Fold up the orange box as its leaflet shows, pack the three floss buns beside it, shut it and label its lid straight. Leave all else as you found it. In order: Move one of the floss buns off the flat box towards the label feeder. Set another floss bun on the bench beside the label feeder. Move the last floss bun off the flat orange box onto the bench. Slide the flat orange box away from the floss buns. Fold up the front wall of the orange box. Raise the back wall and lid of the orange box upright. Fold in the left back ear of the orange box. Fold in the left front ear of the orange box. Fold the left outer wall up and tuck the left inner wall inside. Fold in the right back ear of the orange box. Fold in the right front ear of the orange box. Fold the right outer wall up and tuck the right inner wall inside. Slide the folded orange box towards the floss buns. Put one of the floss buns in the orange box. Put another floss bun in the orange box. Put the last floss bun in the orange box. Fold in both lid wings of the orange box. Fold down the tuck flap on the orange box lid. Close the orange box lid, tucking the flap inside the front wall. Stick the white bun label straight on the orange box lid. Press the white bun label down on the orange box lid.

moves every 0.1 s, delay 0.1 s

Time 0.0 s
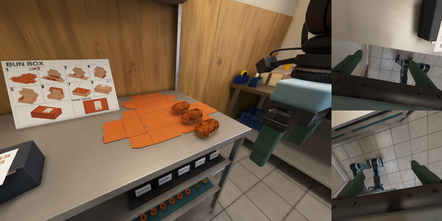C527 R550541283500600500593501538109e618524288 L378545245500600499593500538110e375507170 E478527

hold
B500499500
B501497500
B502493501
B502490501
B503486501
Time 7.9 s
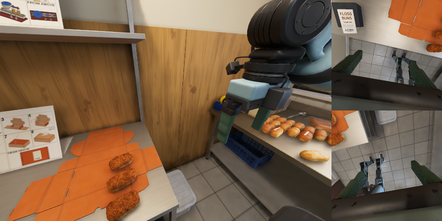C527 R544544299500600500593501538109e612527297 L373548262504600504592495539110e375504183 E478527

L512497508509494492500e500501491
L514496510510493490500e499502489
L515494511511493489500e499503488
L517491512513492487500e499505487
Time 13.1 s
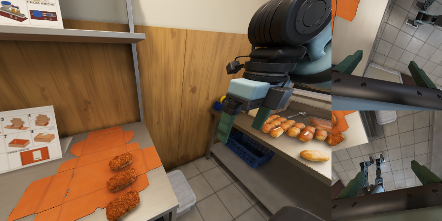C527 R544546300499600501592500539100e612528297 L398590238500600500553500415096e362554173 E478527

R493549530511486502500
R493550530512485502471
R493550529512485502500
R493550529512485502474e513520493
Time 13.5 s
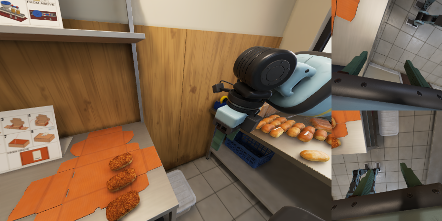C527 R541566313495599516582495557049e617539296 L398590238500600500553500415088e362554173 E478527

R493550530513485502500
R493546528512486503500
R496529517507491502500 L500500500
R498510506
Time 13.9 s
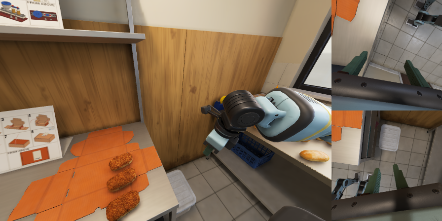C527 R538587325488594530569486571029e620547294 L398590238500600500553500415088e362554173 E478527

hold
hold
E502501
E518507
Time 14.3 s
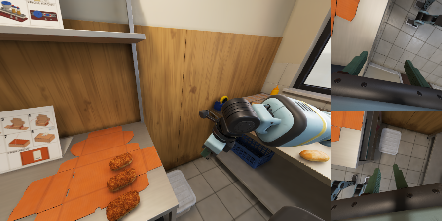C527 R538588325487594531569486571029e620547294 L398590239500600500553500415088e362554173 E478527

E547517
E581530
E611541
E626547
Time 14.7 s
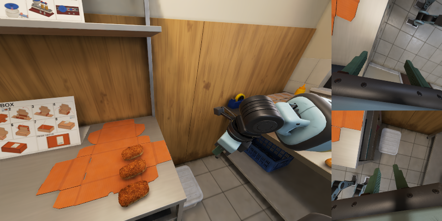C531 R559585315494594534582486555029e633544267 L403588260500600500534500406088e354552204 E490532

E626547
E608540
E576528
hold
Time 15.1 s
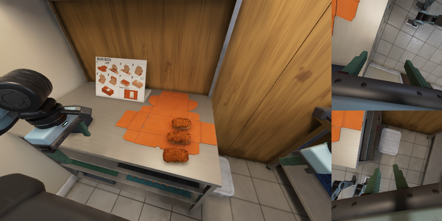C542 R595581275511594532599486508029e636540197 L433583303500600500483500401088e363547278 E519543

hold
hold
hold
hold
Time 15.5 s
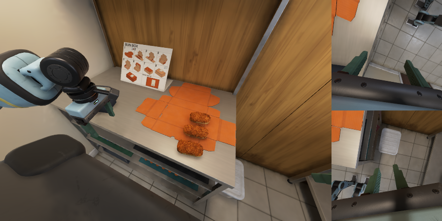C544 R600580265514594531599486498029e633539184 L441582310500600500474500403088e369547292 E525545

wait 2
B503498500
B512493500
B520488499
L503500502500500500500 B519488499
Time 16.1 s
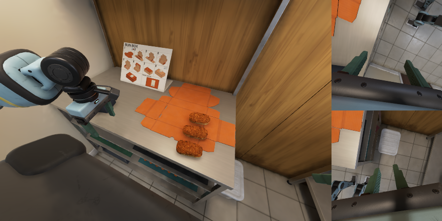C544 R600579265514594531599485498029e634539184 L441583310500600500474500403088e369547292 E525545

B510494499
hold
hold
hold
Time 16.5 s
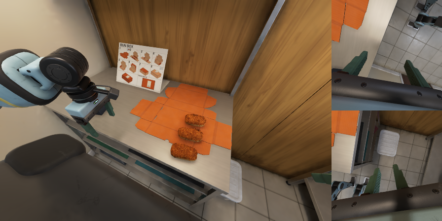C544 R600579265514594531599486498029e634539184 L441582310500600500474500403088e370546292 E525545

hold
hold
hold
hold
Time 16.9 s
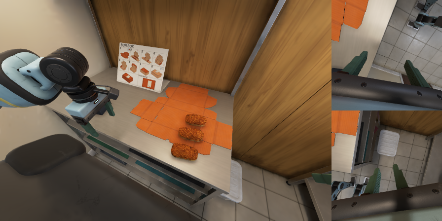C544 R600580265514594531599486498029e633539184 L441582309500600500474500403088e368546291 E525545

hold
hold
L525508498499500498500
L550515495499500495500
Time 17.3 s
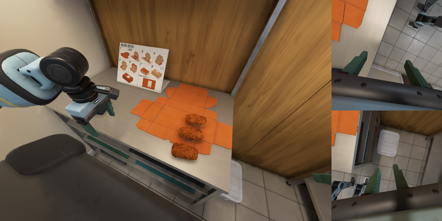C544 R600580266514594531599486498029e633539184 L445584309501600500474500403088e371549295 E525545

L561518495498500495500
L561518494498499495500
L560517494499499494500
L560517493499500494500e551523525
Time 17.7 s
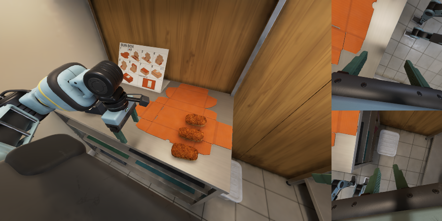C544 R600580265514594531599486498029e633539184 L474592306510599497475500403088e393562311 E525545

L561518494498500494500e551521520
L560518495499500494500
L560518495499499494500
L559517494499499494500
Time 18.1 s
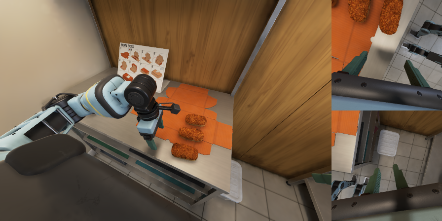C544 R600580265514594531599486498029e633539184 L497599304517598495475500403088e416571318 E525545

L559517494499500494500
L555517495499500494500
L534511498
L512504500
